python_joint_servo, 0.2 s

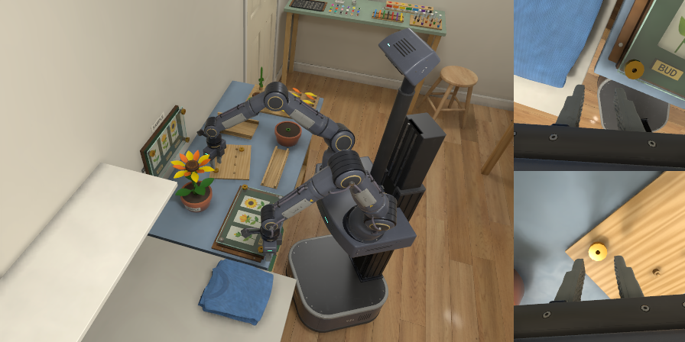R joints 4 52 -22 67 -3 57 32, 579 -360 62, -1 0 -100, -74 -67 0, 35. L joints -21 38 -22 104 -11 42 0, 460 180 91, 0 1 -100, -21 -98 -1, 35. Torso joints 499. Base. Camera 697 913 1335, -17 -67 -72, -98 22 2
right.servo_j([0.069, 0.910, -0.380, 1.173, -0.046, 0.994, 0.559])
right.gripper.move(0.035)
left.servo_j([-0.374, 0.660, -0.377, 1.816, -0.190, 0.733, 0.005])
left.gripper.move(0.035)
torso.move(0.499)
base.move(0.000, 0.000, 0.000)

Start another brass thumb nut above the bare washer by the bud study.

right.servo_j([0.079, 0.915, -0.373, 1.167, -0.048, 0.984, 0.532])
left.servo_j([-0.433, 0.659, -0.479, 1.830, -0.106, 0.720, 0.297])
